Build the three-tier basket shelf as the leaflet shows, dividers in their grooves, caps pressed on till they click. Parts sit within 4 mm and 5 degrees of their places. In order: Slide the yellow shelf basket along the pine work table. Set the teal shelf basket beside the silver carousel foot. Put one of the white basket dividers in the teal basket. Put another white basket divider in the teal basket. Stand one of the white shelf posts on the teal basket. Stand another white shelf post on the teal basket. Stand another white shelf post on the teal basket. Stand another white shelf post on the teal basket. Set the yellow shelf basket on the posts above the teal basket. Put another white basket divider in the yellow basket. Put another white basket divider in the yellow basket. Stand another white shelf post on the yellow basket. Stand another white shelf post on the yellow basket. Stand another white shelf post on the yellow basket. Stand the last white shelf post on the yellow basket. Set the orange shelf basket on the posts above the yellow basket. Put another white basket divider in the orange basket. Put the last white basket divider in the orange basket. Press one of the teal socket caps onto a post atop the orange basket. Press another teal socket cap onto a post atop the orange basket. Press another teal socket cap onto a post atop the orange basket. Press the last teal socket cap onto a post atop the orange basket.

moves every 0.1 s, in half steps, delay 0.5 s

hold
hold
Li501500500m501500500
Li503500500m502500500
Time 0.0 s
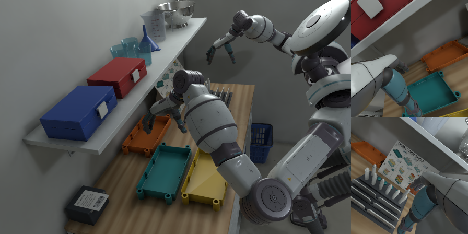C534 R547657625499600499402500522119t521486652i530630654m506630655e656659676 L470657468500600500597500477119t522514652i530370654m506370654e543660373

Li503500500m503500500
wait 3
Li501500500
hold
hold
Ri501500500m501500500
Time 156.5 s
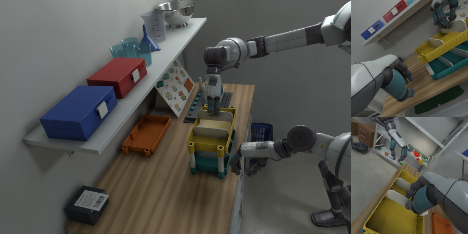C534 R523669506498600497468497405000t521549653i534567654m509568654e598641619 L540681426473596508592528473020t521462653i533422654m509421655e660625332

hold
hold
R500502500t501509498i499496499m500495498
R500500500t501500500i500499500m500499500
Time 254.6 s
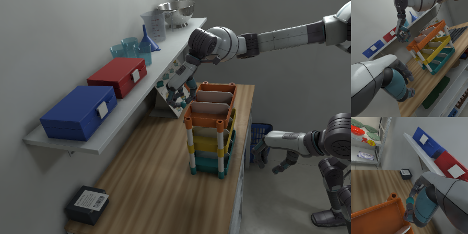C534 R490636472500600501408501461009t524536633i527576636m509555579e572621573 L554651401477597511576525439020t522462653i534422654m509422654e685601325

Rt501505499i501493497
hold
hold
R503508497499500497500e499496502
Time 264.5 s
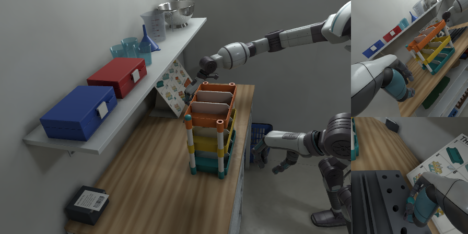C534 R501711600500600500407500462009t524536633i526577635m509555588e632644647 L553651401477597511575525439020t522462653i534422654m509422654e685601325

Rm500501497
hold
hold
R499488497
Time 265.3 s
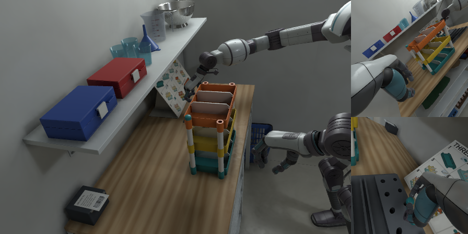C534 R501705600500600500407500462010t524536633i526576635m509556579e632642648 L554651401477597511575525439020t522462653i534422654m509422654e685601325

R492434423
R493424411499500497500
R492420413
R493420411501498498500
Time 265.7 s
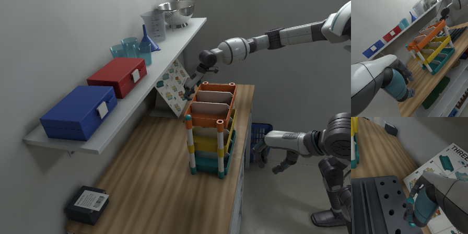C534 R501700598500600500407500462010t524536633i526576635m509556579e631640648 L554651401477597511575525439020t522462653i534422654m509422654e685601325

R493420411e448482467
R493420409501498498500
R493418411
R493422409499498496500
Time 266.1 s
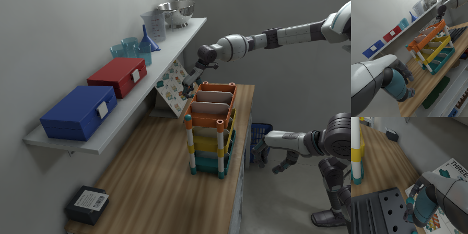C534 R500687582501600500407501462010t524536633i526576635m509556579e623639644 L553651401477597511576525439020t522462653i534422654m509422654e685601325

R493420409
R496424408e441474450
R496426406
R500428403
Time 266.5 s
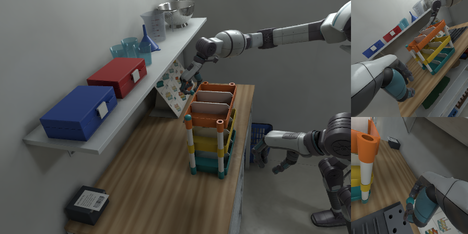C534 R498671564502600500408502461010t524536633i526576635m509556579e613636637 L553651401477597511575525439020t522462653i534422654m509422654e685601325

R503432399
R508438397
R511446394e450474436
R518454392e454474436
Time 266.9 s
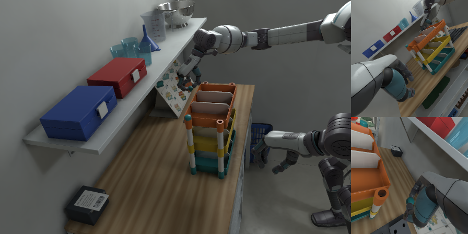C534 R497655546504600500408504461010t524536633i526576635m509556579e601631627 L553651401477597511576525439020t522462653i534422654m509422654e685601325

R523460390501502503500e457478434
R530470388e461486434
R536478388
R540484389499500502500
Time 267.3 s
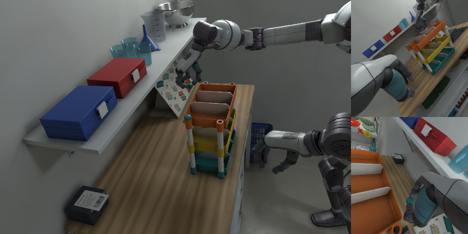C534 R498642526504600500408504461010t524536633i526576635m509556579e590627615 L554651401477597511576525439020t522462653i534422654m509422654e685601325

R545494388499500502500
R545500388e473498430
R546504389499500502500e474496428
R546510389499502502500e477498425
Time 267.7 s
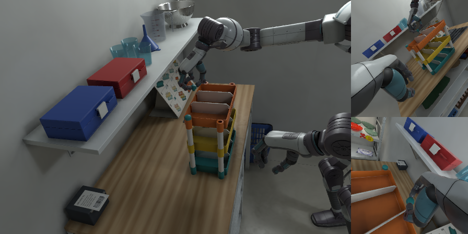C534 R503635504503600501408503462010t524536633i526576635m509556579e582623601 L554651401477597511576525439020t522462653i534422654m509422654e685601325

R546514391499502502500
R540510402
R534512419501500503500
R523518446
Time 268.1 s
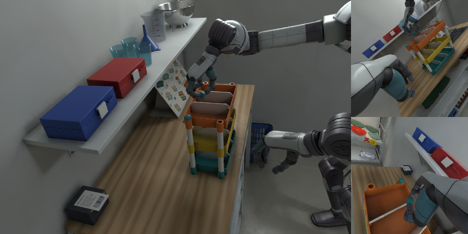C534 R511633481502600500408502462010t524536633i526576635m509556579e576623587 L553651401477597511575525439020t522462653i534422654m509422654e685601325

R512522470499500502500
R503518491
hold
hold
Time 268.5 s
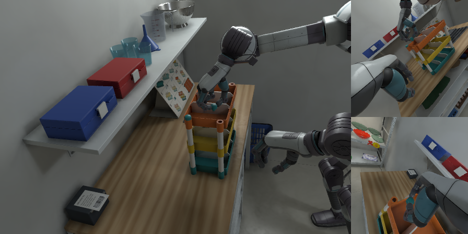C534 R519635460501600500407501463010t524536633i526576635m509556579e573624572 L554651401477597511576525439020t522462653i534422654m509422654e685601325

hold
R502504501498500499500
R503510503499500497500
R503516503
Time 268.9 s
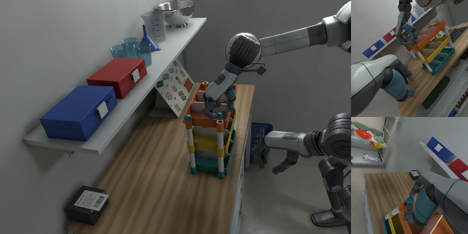C534 R522639455500600501407501463010t524536633i526576635m509556579e572625569 L553651401477597511575525439020t522462653i534422654m509422654e685601325

R501518503
R500520500
R500518500
hold
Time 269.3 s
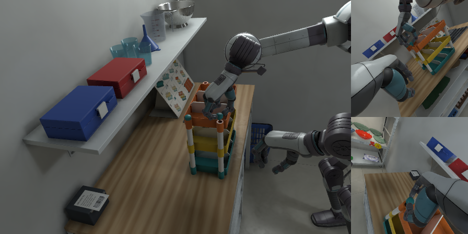C534 R522639454500600500407500463010t524536633i526576635m509556579e573626570 L554651401477597511575525439020t522462653i534422654m509422654e685601325

R500504500
Re499494504
hold
hold
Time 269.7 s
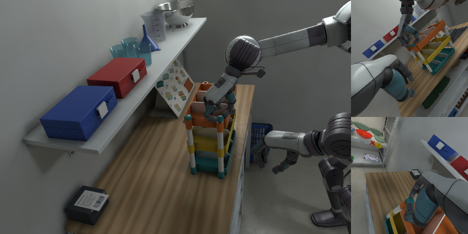C534 R522643455501600500407501463010t524536633i526576635m509556579e573629570 L554651401477597511575525439020t522462653i534422654m509422654e685601325

hold
R500506500t502510496i502490495m500499501
R500512500t502516493i503484492m500499502
R500518500t503519492i504481490m500500501
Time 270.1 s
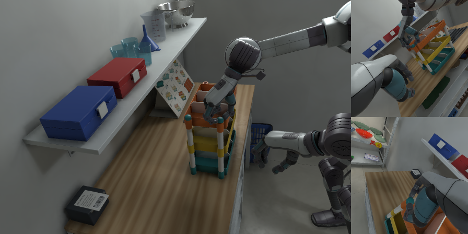C534 R522644455501600500407501463009t524536633i526576635m509556579e573628571 L554651401477597511575525439020t522462653i534422654m509422654e685601325

R500522500t502520492i504480490m500501500
R500522500m500501499
R501520498i500480489m500500499
R499512497
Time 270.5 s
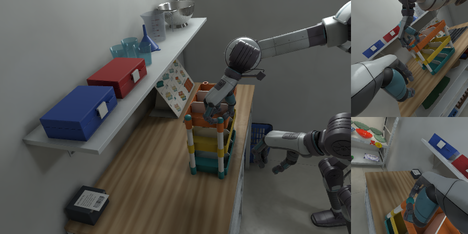C534 R522644455501600500407501463009t525537632i526576635m509555580e573628571 L554651401477597511575525439020t522462653i534422654m509422654e685601325

R499502497
R499494497
R501488498
R501488498
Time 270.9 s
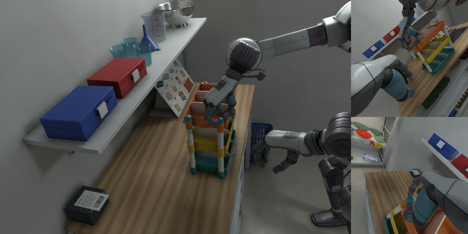C534 R522645455501600499407500463008t526537632i532576635m509556579e574629571 L554651401477597511575525439020t522462653i534422654m509422654e685601325

hold
hold
hold
R500504500t502515493i498483490
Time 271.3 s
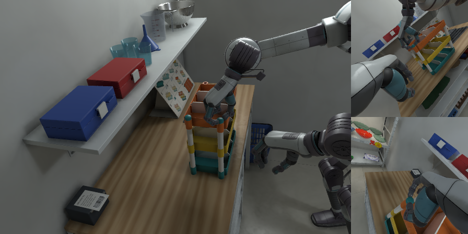C534 R522644455501600500407501463008t524537633i532576636m509556579e573628570 L553651401477597511576525439020t522462653i534422654m509422654e685601325

R500508500t501505498i499494497
R502508501t501500500i501500500
Rt501499500i503501500
R500502500
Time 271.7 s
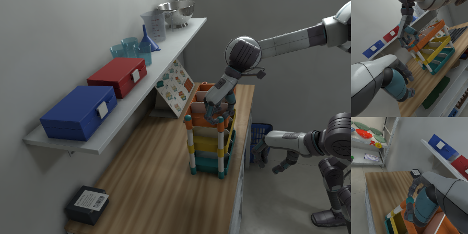C534 R522643455501600500407501463008t524538633i532576636m509556579e573628570 L554651401477597511575525439020t522462653i534422654m509422654e685601325

Rt500499500i501501500
R500500500t500497500i500503500
Rt500492500i499509500m500499504
R500498500t500491501i496509499m500500507
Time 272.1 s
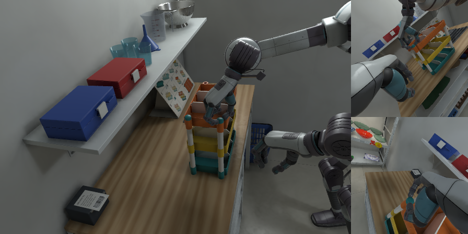C534 R522644455501600500407501463010t524536633i531577637m509556579e573629570 L554651401477597511575525439020t522462653i534422654m509422654e685601325

R500498500t500496500m500500507
R500496500t500501500i496502499m500500507
R500492500i497500500m500499506
R500480500i498499500m500499505
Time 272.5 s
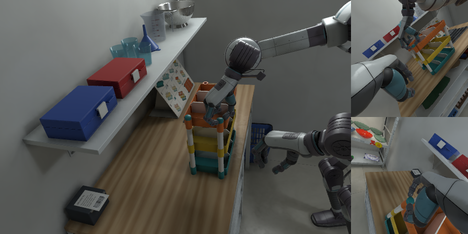C534 R522644455501600500407501463015t524532633i532581637m509555580e573629570 L554651401477597511575525439020t522462653i534422654m509422654e685601325

R500464500
R499452504m500500502e494468500
R497452514
R495466539i499500500
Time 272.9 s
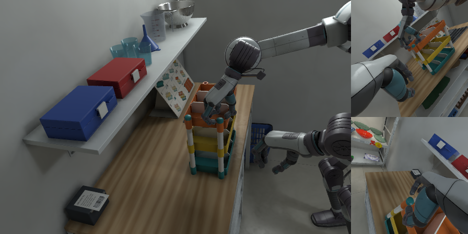C534 R522643455501600500407501463021t524529633i527587635m509555589e573628570 L554651401477597511575525439020t522462653i534422654m509422654e685601325

R492488567
R487504595
R484510613499500497500e526512596
R486508622e532510604
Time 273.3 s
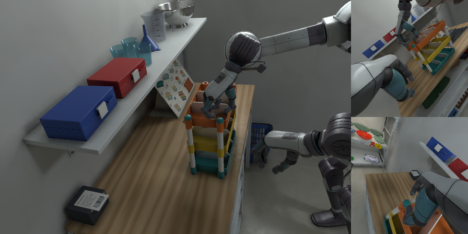C534 R522635456501600500407501463020t524530633i526587636m509554593e572623570 L553651401477597511575525439020t522462653i534422654m509422654e685600325

R486504622e537508602
R486504622e541508596
R484504621e546506594
R483506623e549504593
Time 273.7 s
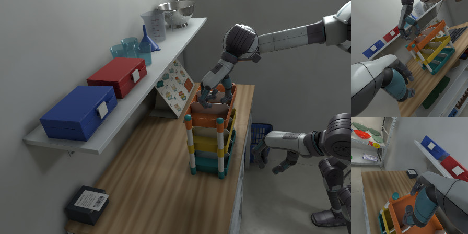C534 R520634472501600500407501463020t524530633i525587636m509554593e576625584 L553651401477597511575525439020t522462653i534422654m509422654e685601325

R484506621e550502587
R484510621e554504584
R484510621e557502581
R484520621499500497500e560504578
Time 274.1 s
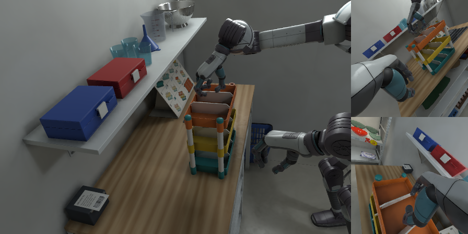C534 R517635497501600499407501463020t524530633i525587636m509554593e584626604 L554651401477597511575525439020t522462653i534422654m509422654e685601325

R485528618
R486540614
R488552610
R490564604502500501500
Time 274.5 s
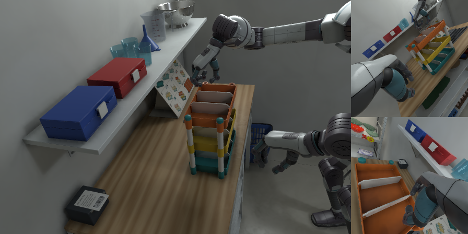C534 R514637522501600499407501462020t524530633i525587636m509554593e595627621 L553651401477597511575525439020t522462653i534422654m509422654e685601325

R488570602
R490572598e562508549
R490576596e560506546
R491578594
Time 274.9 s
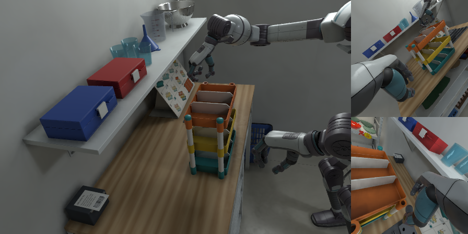C534 R512644545502600499407502462020t524530633i525587636m509554593e608629635 L554651401477597511575525439020t522462653i534422654m509422654e685601325

R491580594
R491578594
R492580592
R492582592501500503500
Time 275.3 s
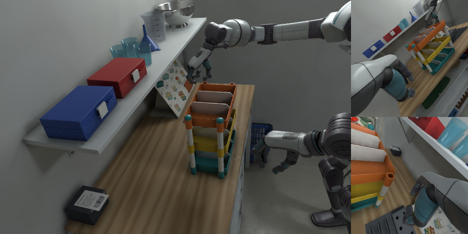C534 R510658564502600499407501462020t524530633i525587636m509554593e620631644 L554651401477597511575525439020t522462653i534422654m509422654e685601325

R492580592
R493580595e534502518
R491576594
R492572584
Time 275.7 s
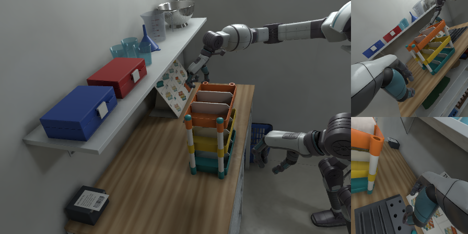C534 R508674583502600499407502462020t524530633i525587636m509554593e630634650 L554651401477597511575525439020t522462653i534422654m509422654e685601325

R493566570
R495552545
R499538523
R500518506
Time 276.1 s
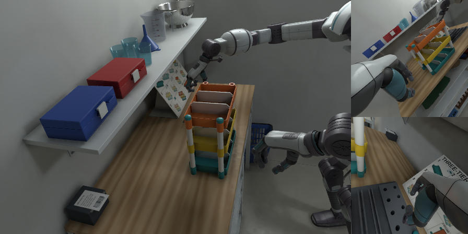C534 R507690602501600500407501462020t524530633i525587636m509554593e636635653 L554651401477597511575525439020t522462653i534422654m509422654e685601325

hold
R500500500
hold
hold
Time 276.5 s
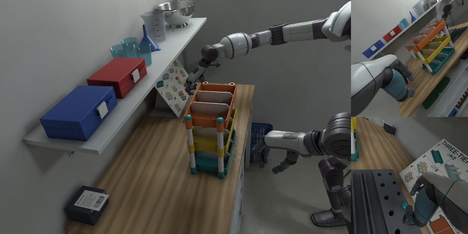C534 R506701612501600499407501462020t524530633i525587636m509554593e638637653 L553651401477597511575525439020t522462653i534422654m509422654e685601325

R498512499
R498526499
R498536499
R498536499t500502500i500498500
R498534499t501505500i501495500
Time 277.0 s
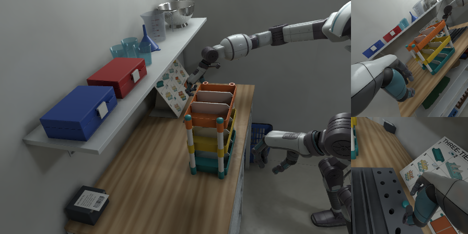C534 R506702613501600500407500462020t524530633i525587636m509554593e638638653 L554651401477597511575525439020t522462653i534422654m509422654e685601325

R500530500i501495500
R500518500t500503500i501495500
Rt500502500i501495500
R500500500i500495500
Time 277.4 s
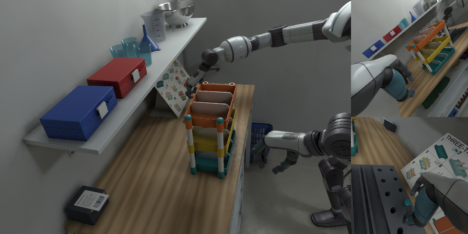C534 R506708613501600500407501462019t524530633i525586636m509554593e638640652 L553651401477597511575525439020t522462653i534422654m509422654e685601325

Rt499502500i500495500
Rt500499499i500499499
Rt500501499i500498498m500500498
Rt501504498i501496497m500499496
